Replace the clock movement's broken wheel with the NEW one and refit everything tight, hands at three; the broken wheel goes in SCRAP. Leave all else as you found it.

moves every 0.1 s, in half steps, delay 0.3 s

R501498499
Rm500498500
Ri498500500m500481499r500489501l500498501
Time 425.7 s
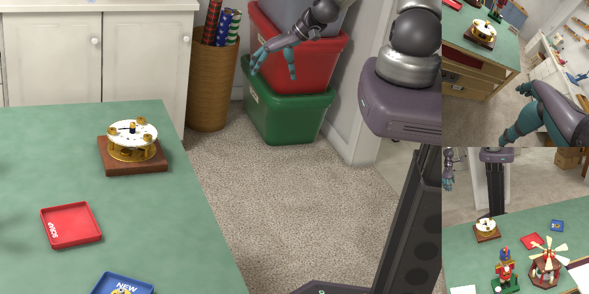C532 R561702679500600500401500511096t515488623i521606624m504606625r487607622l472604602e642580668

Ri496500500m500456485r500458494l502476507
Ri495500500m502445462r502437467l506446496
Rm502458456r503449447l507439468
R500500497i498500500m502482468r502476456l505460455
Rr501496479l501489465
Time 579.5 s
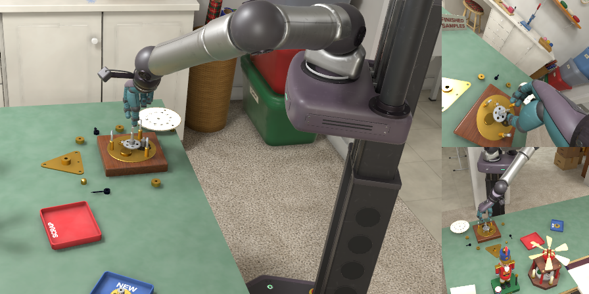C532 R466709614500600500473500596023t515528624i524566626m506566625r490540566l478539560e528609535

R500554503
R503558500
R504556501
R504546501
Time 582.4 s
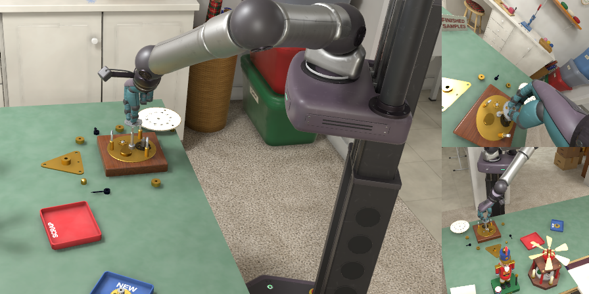C532 R466709614500600500472500596003t515537623i524553626m505557625r490542556l478542551e528607536

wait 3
R504490484
R504486463501500501500
R505502431503500503500
R507530408504500504500t500512496i498493497m500493497r500501500
R505558395506500503500t499510497i498495498m501494497
R505572395
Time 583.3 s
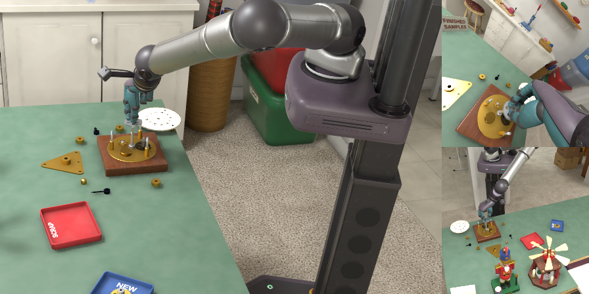C532 R466707611500600500472500596003t515537623i524553626m505557625r490542556l478542551e532608532

R505584401504500501500m500494497
R507590411503500503500
R505592431
R506584453t501512496m500493497
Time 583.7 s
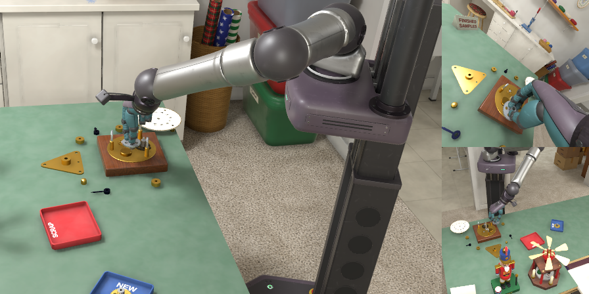C532 R467715595498600503472496596004t514536624i524553625m507557625r490543556l478542551e540619524

R503562476e511558497
R503540491500500500500t501511496e506540500
R501518499
hold
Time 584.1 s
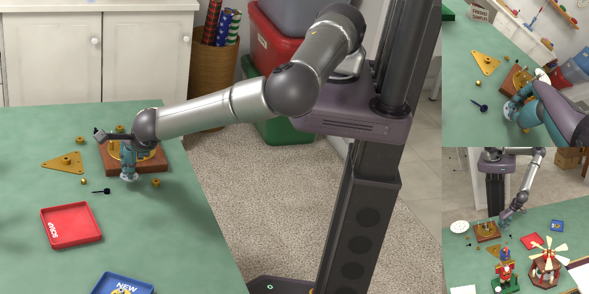C532 R467730582497600505472494596004t514536624i524553625m506557625r490543556l478542551e546633520

hold
hold
Rt500505498i500498499m500497498
Rt500500501i500499500m500499500
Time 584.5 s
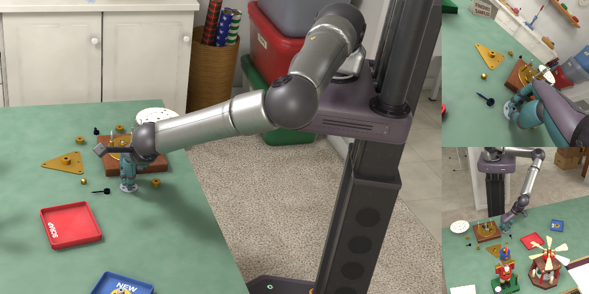C532 R468736581497600505472494596004t514536624i524553625m506557625r490543556l478542551e547638520

Rt500498500i500502500m500502500
Rt500496500i500504500m500504500
Rt500492500i500513500m500508500r500499502l500499501
Rt501492500i500513500m500508500r500497503l501498505
Rt501496500i500508500m500504500r500498506l500499503
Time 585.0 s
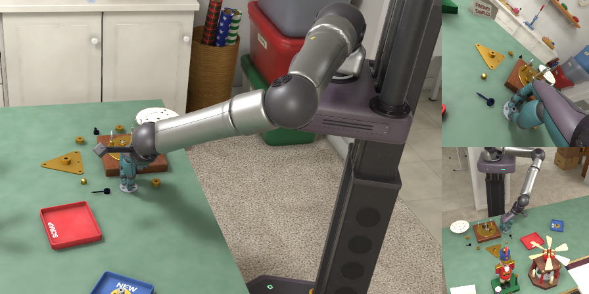C532 R468736581497600505472494596008t514534624i524554625m507559625r490543556l478542551e547638520

Rr500499504l501498506
R501488501
R503468503r500500502
R505442513500506500500r500500502l500500502
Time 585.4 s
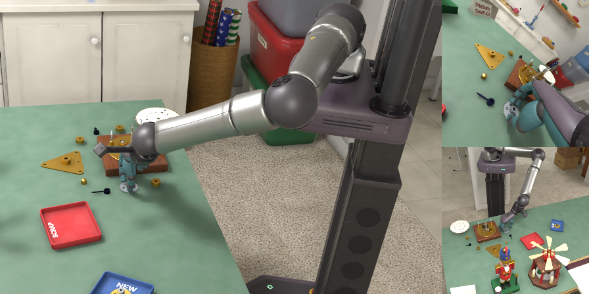C532 R468736581497600505472494596025t515527624i524566625m507567625r490540559l478540554e547638520

R507418528499512501500r500500502
R509408549497522500500r500500502
R512410572496530499500r500500502
R517422590497538497500r500500502
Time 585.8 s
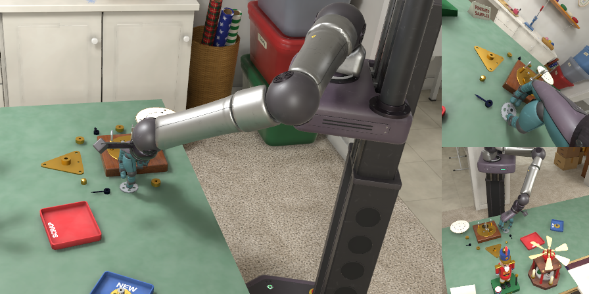C532 R468732581498600505473494596024t515527624i524566625m507566625r490540563l479539559e547635520

R519434603496544499500e450466530
R520448610496548499500
R521460613496550499500
R519474603496546499500
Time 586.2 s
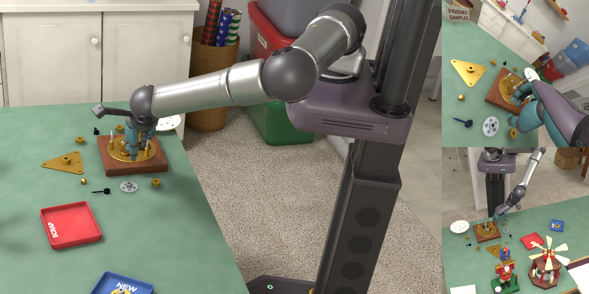C532 R470715594499600503491496600024t515527624i524566625m507566625r490540566l479539559e540622523

R515490583496536499500
R512498555497524500500
R508502529
hold
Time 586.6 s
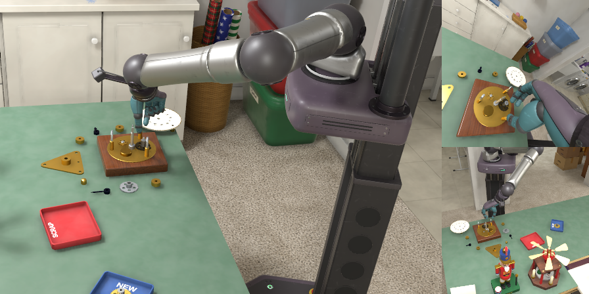C532 R472709610500600501517499599024t515527624i524566625m507566625r490540566l479539559e532620529

hold
hold
hold
hold
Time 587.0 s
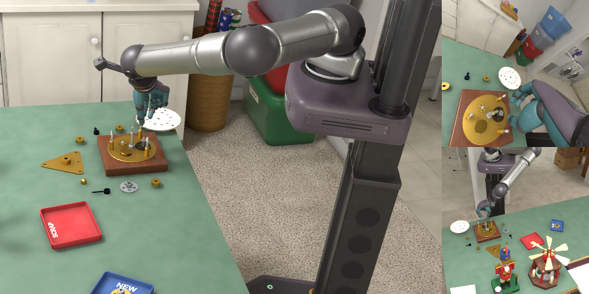C532 R474709617500600500527500596024t515527624i524566625m507566625r490540566l479539559e526620533

hold
R503514503
R503530503
R503548503
R501556501
R501562501
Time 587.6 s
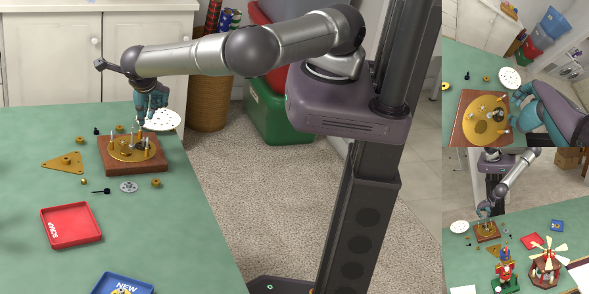C532 R474711617500600500527500596024t515527624i524566625m507566625r490540566l479539559e526621533

R501560501
R503548500
R501532501t500504500i500495500m500495500
R501518501
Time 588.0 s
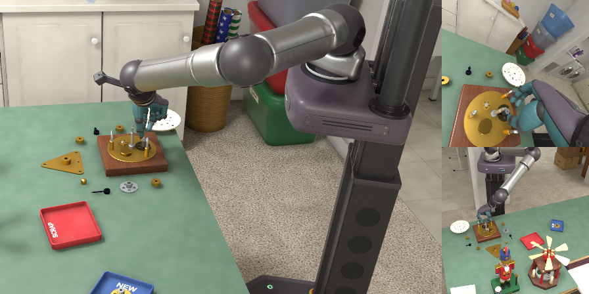C532 R474720617500600500527500596024t515527624i524566625m507566625r490540566l479539559e524626534

Ri500495500m500495500
R501504501t500503501i500494500m500495500
Rt500503500i500495500m500495500
Rt500504500i500494500m500495500
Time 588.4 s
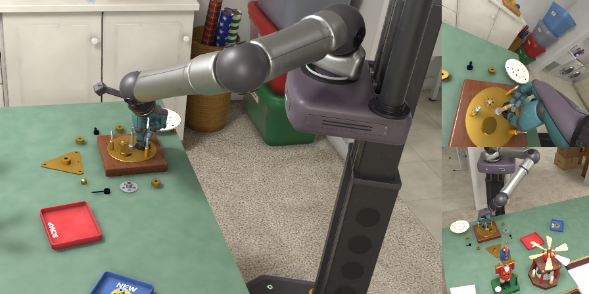C532 R474726617500600500527500596016t515531624i524562625m507561625r490540566l479539559e523630535

Rt500505500i500494500m500495500
Ri500494500m500500499
R501496501t500503499i499498499m500497499
R501490501t501510496i498496497m499494497r500500498l500500498
